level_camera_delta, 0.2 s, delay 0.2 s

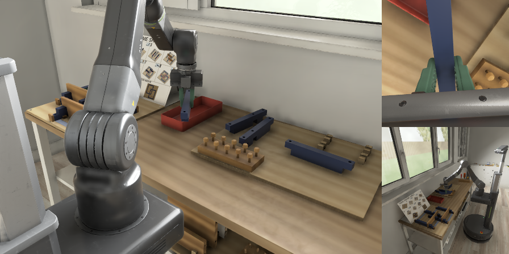R -15 470 1137, 0 100 1, 100 0 -7, 24. Base. Camera 609, 0 44 90, 100 0 0

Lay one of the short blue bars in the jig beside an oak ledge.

R398498518501477500476 B500500500
